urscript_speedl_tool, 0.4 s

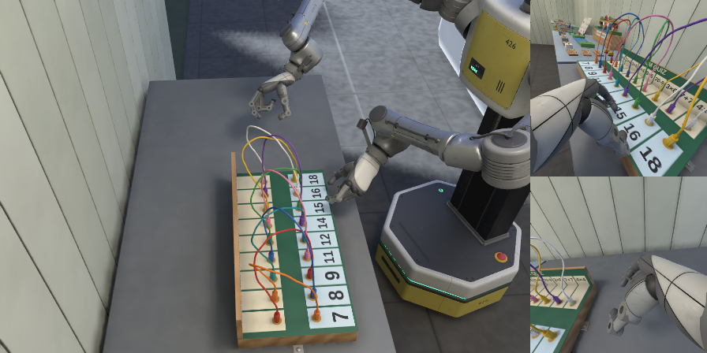R 16 920 1171, -4 71 -71, -100 0 5, 31, tips 14 18 123, 16 83 124, 7 47 80, -11 43 72. L 177 981 928, -70 71 13, 18 0 98, 28, tips 15 -21 123, 17 -82 125, 7 -46 77, -11 -45 68. Base. Camera 1056, 0 71 71, 100 0 0

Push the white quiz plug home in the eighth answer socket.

speedl(in_tool([0.036, -0.074, -0.062, -0.17, 0.01, 0.16]), a=5) # right
rq_move(179) # right
set_thumb([0.000, 0.000, 0.000]) # right
set_index([0.000, 0.000, 0.000]) # right
set_middle([0.000, 0.000, 0.000]) # right
set_ring([0.000, 0.000, 0.000]) # right
speedl(in_tool([0.047, -0.012, -0.177, 0.12, 0.01, -0.12]), a=5) # left
rq_move(177) # left
set_thumb([0.000, 0.000, 0.000]) # left
set_index([0.000, 0.000, 0.000]) # left
set_middle([0.000, -0.002, 0.003]) # left
set_ring([0.000, 0.002, 0.005]) # left
set_base([0.000, 0.000, 0.000])
